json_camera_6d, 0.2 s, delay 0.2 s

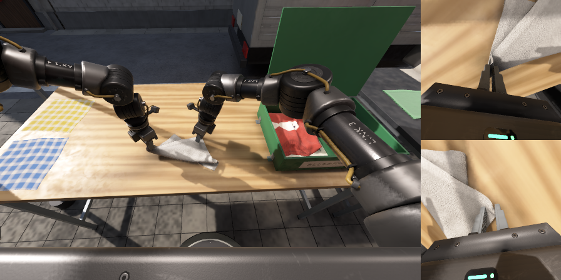R -51 -10 718, -26 56 79, 41 -67 62, 19. L -248 24 646, 0 62 79, 74 53 -42, 7. Base. Head 0 52. Camera 1376, 0 -62 -79
{"right": {"position": [-0.051, -0.010, 0.718], "rotation": [-0.871, -0.488, 0.055, 0.414, -0.669, 0.617], "gripper": 0.019}, "left": {"position": [-0.248, 0.024, 0.646], "rotation": [0.675, -0.580, 0.456, 0.738, 0.531, -0.416], "gripper": 0.007}, "base": [0.000, 0.000, 0.000], "head": [0.000, 0.908]}

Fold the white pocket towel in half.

{"right": {"position": [-0.054, -0.001, 0.714], "rotation": [-0.871, -0.488, 0.055, 0.414, -0.671, 0.615], "gripper": 0.006}, "left": {"position": [-0.248, 0.024, 0.646], "rotation": [0.675, -0.579, 0.457, 0.738, 0.532, -0.416], "gripper": 0.008}, "base": [0.000, 0.000, 0.000], "head": [-0.001, 0.908]}
